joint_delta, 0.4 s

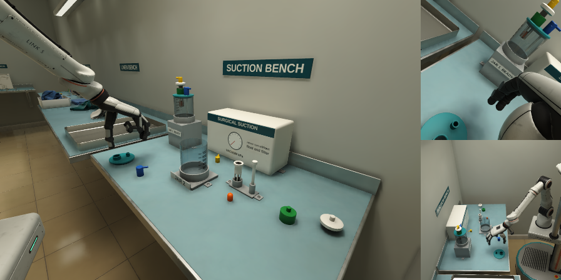R joints -59 11 114 -55 37 62, 414 470 109, 2 -1 -100, 92 39 1, 114, tips 21 -1 176, 34 134 178, 9 134 178, -14 57 94, -30 56 85. Torso joints 461. Base. Camera 423 -357 393, 38 86 -35, 91 -40 1

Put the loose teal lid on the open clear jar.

R441540492452492596501t500500500i500500500m500499500r500500499l500500500 B500500500
